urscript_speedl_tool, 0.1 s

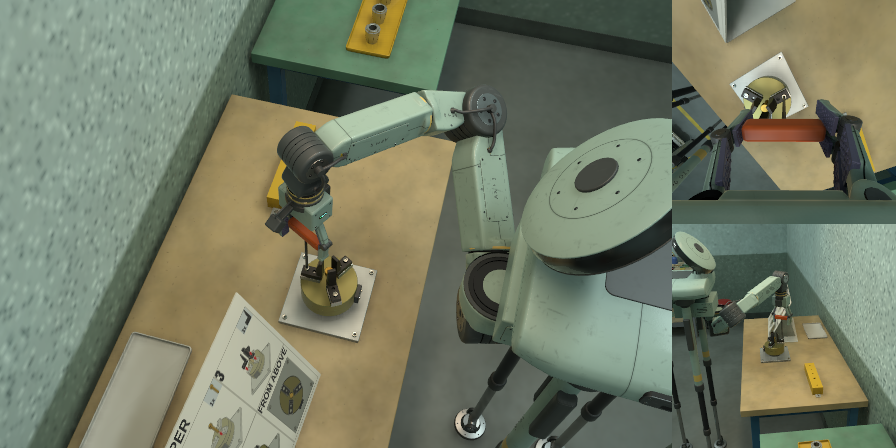R -40 1134 689, -2 100 -2, -72 0 69, 78. Base. Camera 1351, 1 84 54, 100 -1 0

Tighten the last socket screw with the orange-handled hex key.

speedl(in_tool([0.004, 0.006, -0.009, -0.01, -0.02, 1.95]), a=5)
rq_move(110)
set_base([0.000, 0.000, 0.00])
